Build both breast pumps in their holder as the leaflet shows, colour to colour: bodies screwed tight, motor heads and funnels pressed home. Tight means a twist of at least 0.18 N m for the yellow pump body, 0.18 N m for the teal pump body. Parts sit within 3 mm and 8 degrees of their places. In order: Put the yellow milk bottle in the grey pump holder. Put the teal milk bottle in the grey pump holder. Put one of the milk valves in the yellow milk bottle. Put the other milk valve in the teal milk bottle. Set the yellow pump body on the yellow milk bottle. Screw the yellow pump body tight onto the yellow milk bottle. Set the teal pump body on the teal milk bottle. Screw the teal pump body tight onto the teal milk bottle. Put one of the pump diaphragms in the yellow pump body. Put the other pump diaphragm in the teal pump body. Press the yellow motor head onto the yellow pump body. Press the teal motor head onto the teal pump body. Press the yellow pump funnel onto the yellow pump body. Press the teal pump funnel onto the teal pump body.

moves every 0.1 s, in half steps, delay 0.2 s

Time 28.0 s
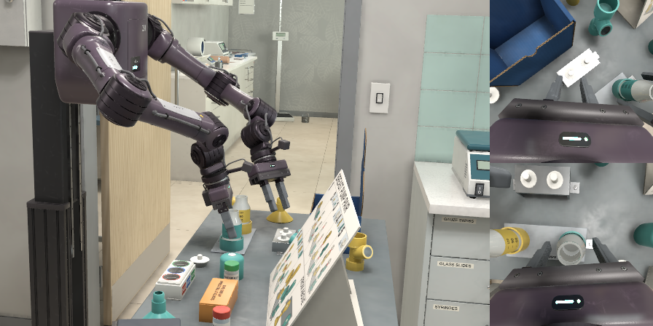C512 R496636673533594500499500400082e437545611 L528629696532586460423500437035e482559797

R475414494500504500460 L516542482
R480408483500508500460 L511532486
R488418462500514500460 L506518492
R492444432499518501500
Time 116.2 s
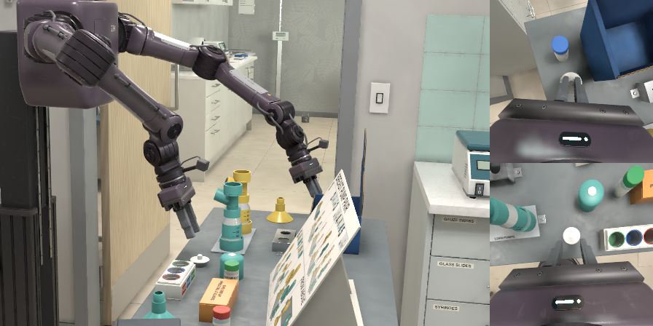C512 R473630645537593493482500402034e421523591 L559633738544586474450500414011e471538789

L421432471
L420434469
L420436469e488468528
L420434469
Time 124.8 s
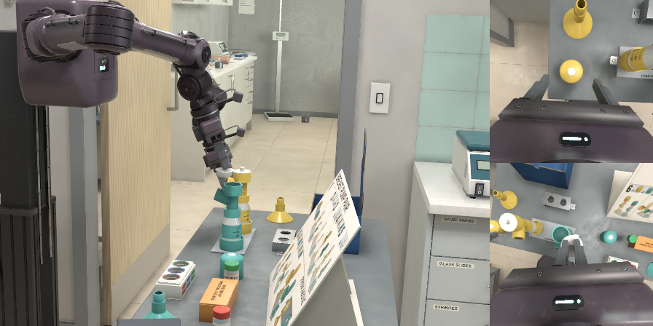C512 R491593665537593506516500401011e431508599 L493630752537593493482500402087e451529822

hold
hold
R496498499
R496498496
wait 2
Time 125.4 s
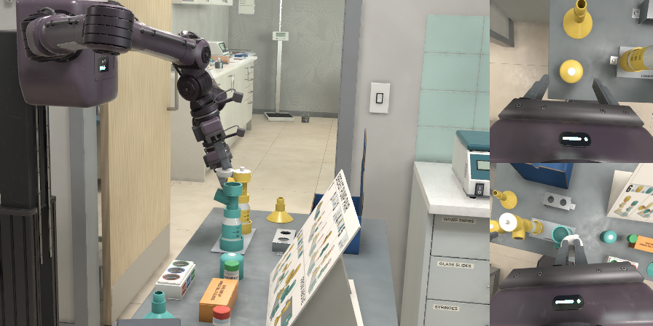C512 R491593665537593506516500401011e431508598 L493630752537593493482500402087e451529822

R497500500
hold
R501502507
R510508518
R515514530
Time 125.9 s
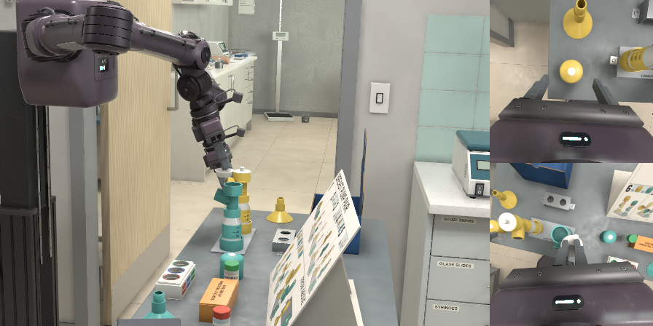C512 R491593665537593506516500401011e431509598 L493630752537593493482500402087e451529822

R519516534e535500536
R517512528e529502530
R510506518e518504519
R501508507
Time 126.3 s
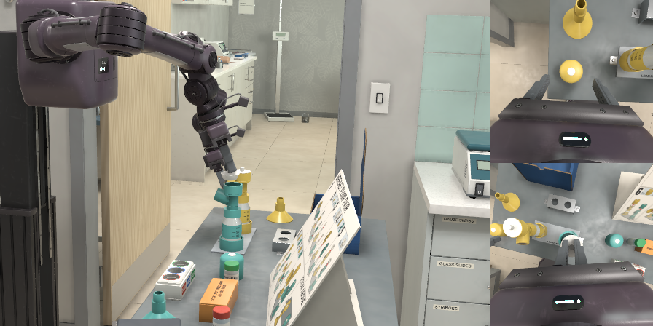C512 R495597671537593506516500401011e437509604 L493630752537593493482500402087e451530822

R497514500
R497518497
R497520497
R499518499
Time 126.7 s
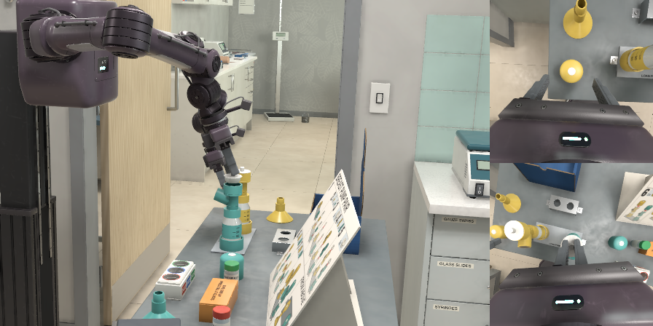C512 R496599673537593506516500401011e439510606 L493630752537593493482500402087e451530822

R497514500
R497510500
hold
hold
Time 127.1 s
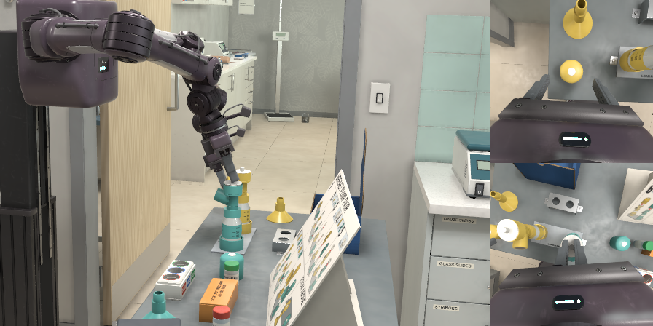C512 R496603673537593506516500401011e440513606 L494630752537593493482500402087e451530822

hold
R497498500500500500523
hold
hold
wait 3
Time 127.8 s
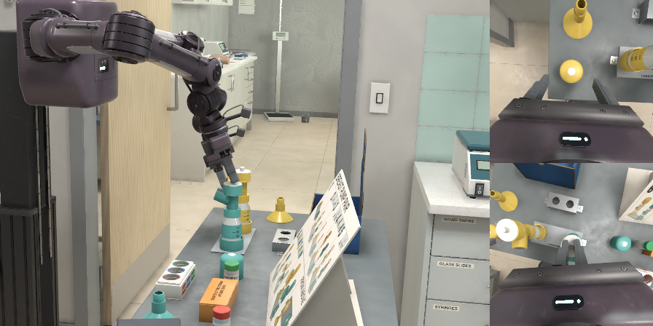C512 R497603673537593506516500401013e440513607 L494630752537593493482500402087e451530822

hold
hold
R496496499 L499502499
R490478496 L506518497
R483462489500502500540 L514534497
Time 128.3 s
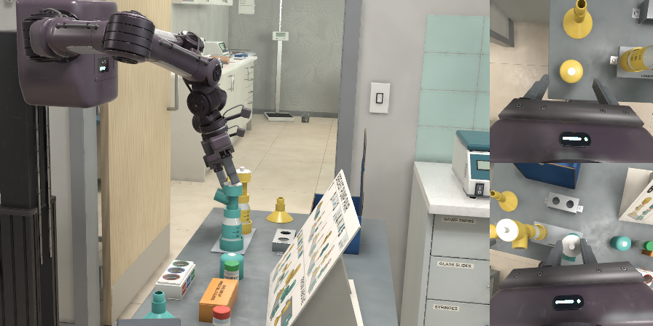C512 R496603673537593506516500401034e440513607 L494630752537593493482500402087e451530822

R482462456500512500540 L518548496
R485474419500524500540 L518554496
R490502404500532500540 L516544496
R495530404500536500540 L511530494
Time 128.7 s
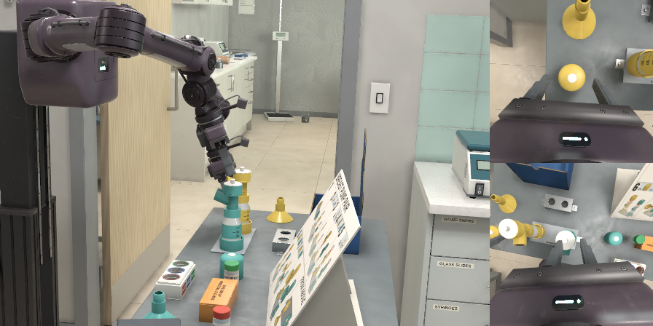C512 R494596667537593503509500400039e436510603 L497639751537593493482500402087e453533819

R497556414500538500500e479520481 L504514496
R497574425500538500500 L500504500
R498582435499536499500
R496586439499536499500
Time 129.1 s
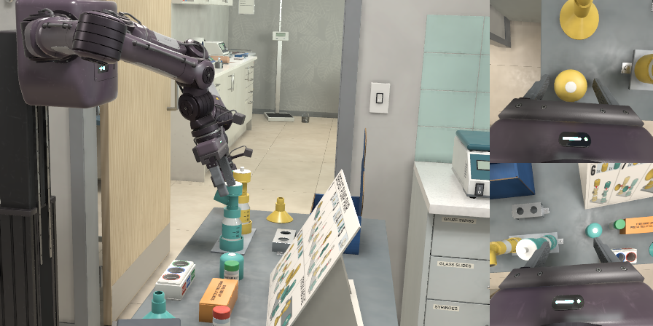C512 R493605646537593493481500402086e428513595 L500645750537593493482500402087e455536816

R495582446500532500500
R495570455500526500500
R496550467499520499500
R497530480500512500500
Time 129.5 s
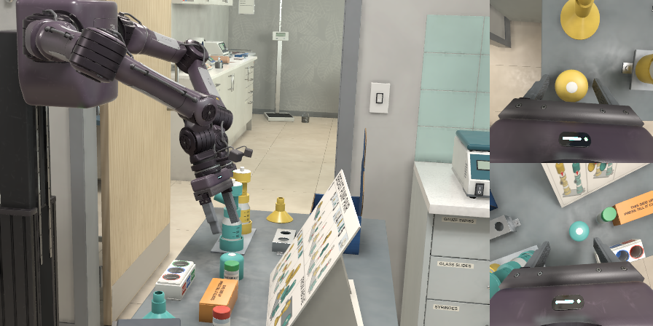C512 R493624633533593484457500410086e427521595 L500645750537593493482500402087e455536816

R497514491500506500500
hold
hold
L497498500
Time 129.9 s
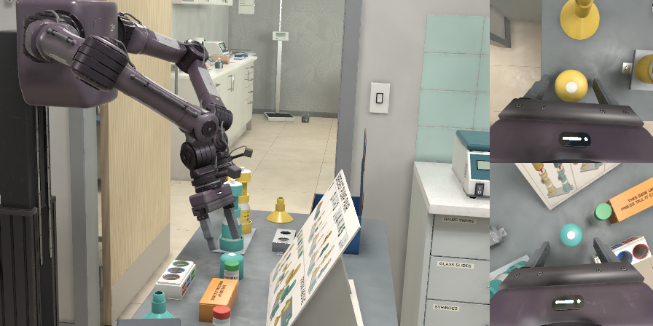C512 R493630629532593481449500414086e427525595 L500645750537593493482500402087e455536816

hold
hold
L499498501500502500460
hold
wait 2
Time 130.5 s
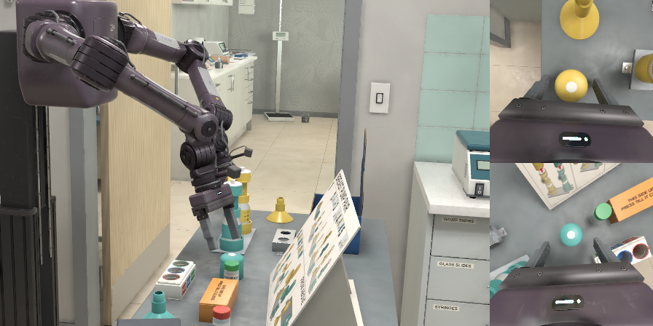C512 R493630629532593481449500414086e427525595 L500645750537593493481500402087e455536816

hold
hold
hold
hold
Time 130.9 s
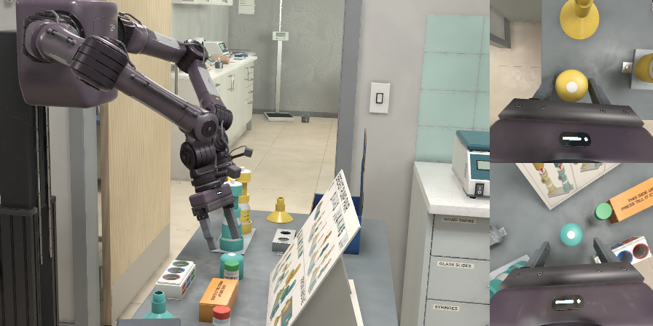C512 R493630630532593481449500414086e427525595 L500645751537593493481500402058e455536816

L499496499
L499478499
L497454497
L496430487500504500500e504468507
L495412474500508500500
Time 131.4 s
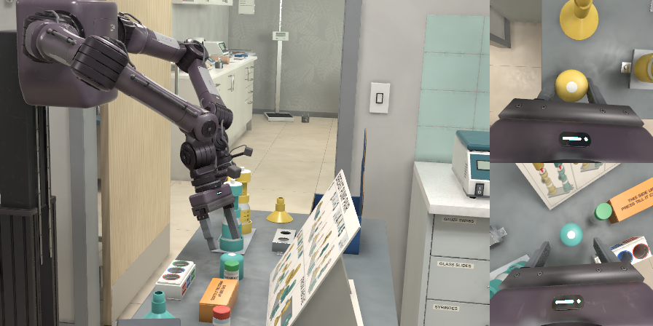C512 R493630630532593481449500414086e427525595 L500643750537593493481500402055e455535817

L493404462500514500500
L491404453500518500500
L491402448501518501500
L491404448501518501500
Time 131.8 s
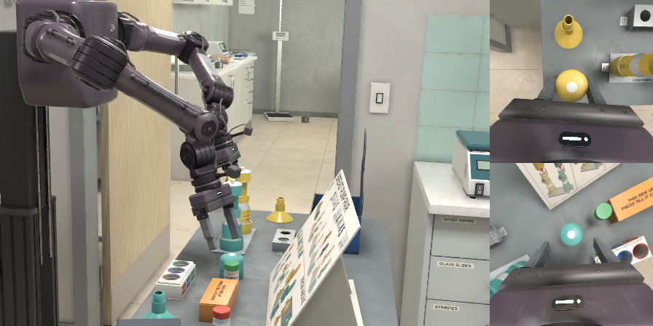C512 R493630630532593481449500414086e427525595 L499625745537593490474500403055e455528819

L491406445500520500500
L491410442500520500500e530462465
L489424440500518500500e533464459
L488440442500516500500
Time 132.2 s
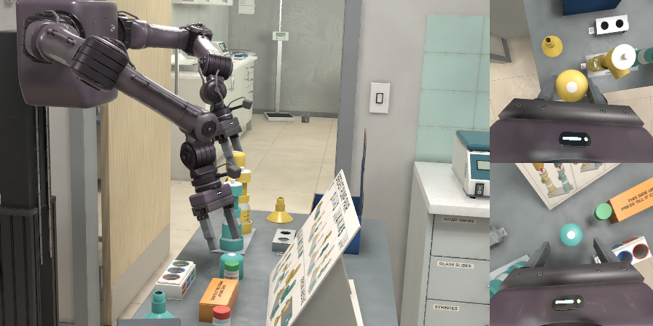C512 R493630629532593481449500414086e427525595 L497604733534593485461500408055e460522815

L492464452500512500500
L495486466500506500500
L495498483
L497500497
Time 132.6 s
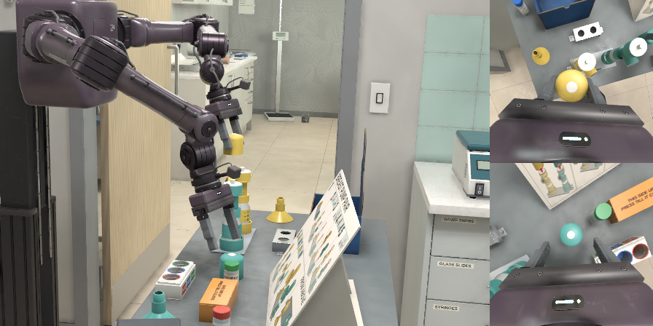C512 R493630629532593481449500414086e427525595 L495591721532593481450500413055e466515806

L497498503500502500500
L497498503
hold
hold
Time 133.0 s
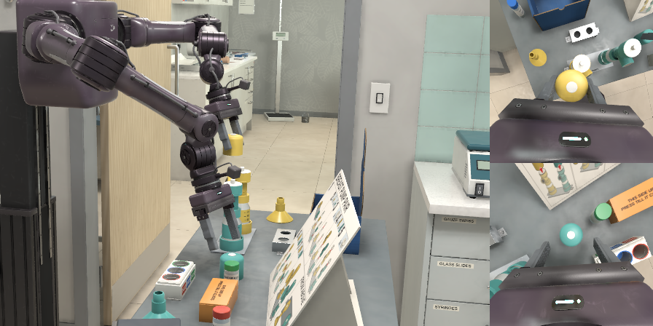C512 R493630629532593481449500414086e427525595 L495591719532593481449500414055e467515804

hold
L504502490
L512506477
L517510466
L522512462499500499500
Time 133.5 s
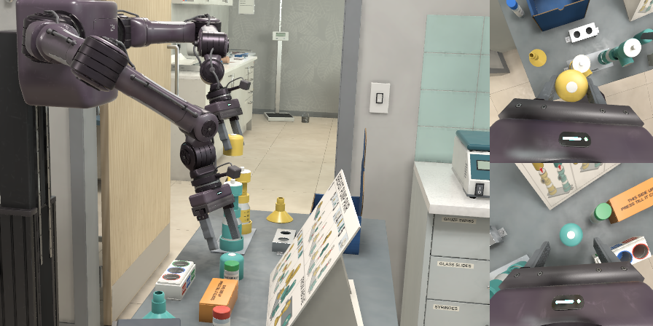C512 R493630629532593481449500414086e427525595 L496591718532593481448500414055e468516803

L520510463
L514508472
L509504483
L504502493
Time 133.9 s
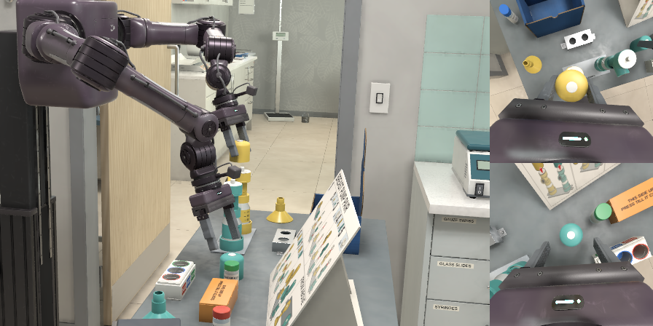C512 R493630629532593481449500414086e427525595 L501594710532593481448500414055e472517796

L500506497
L497514500
L497514503
L497510503
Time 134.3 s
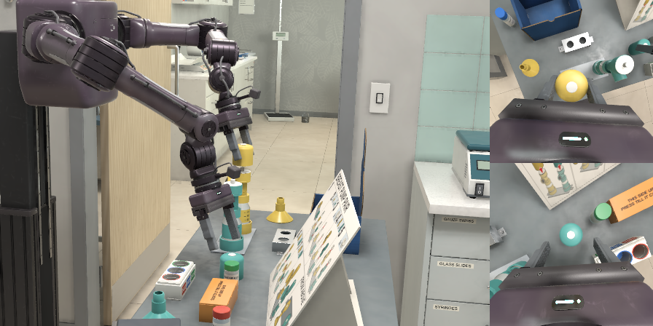C512 R493630629532593481449500414086e427525595 L502596707532593480448500414055e473518793

L497508503
L499506501
L499506501500508500500
L496506501500514500500
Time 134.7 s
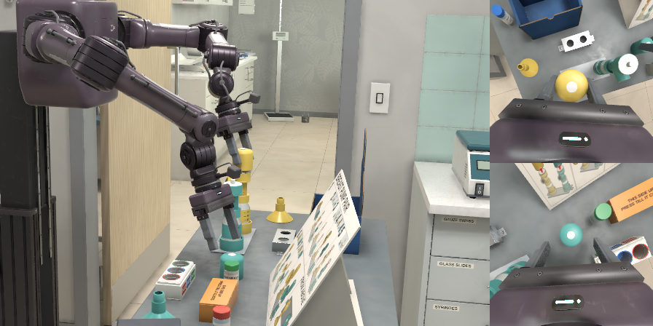C512 R493630629532593481449500414086e427525595 L502599707532593480448500414055e473520793

L497506503499496499500
L499504501499478499500
L497502500500488500500
L497502500501504499500
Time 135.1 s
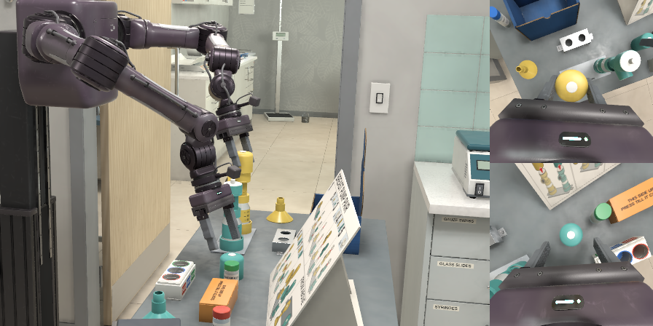C512 R493630629532593481449500414086e427525595 L502601707532593479446500416055e473521793

L497502503500506500500
hold
hold
hold
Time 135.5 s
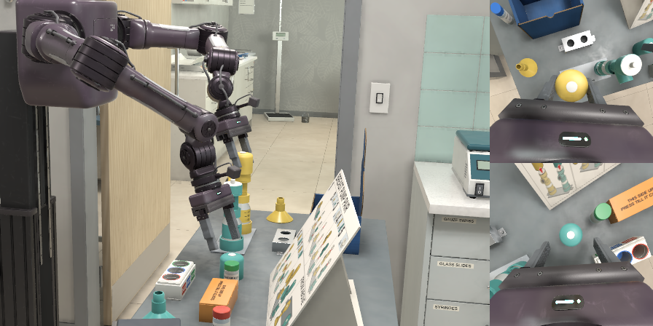C512 R493630629532593481449500414086e427525595 L502601707533592481449500414055e473521792

L497510500
L497520500
L497526503
L497530503e501506493
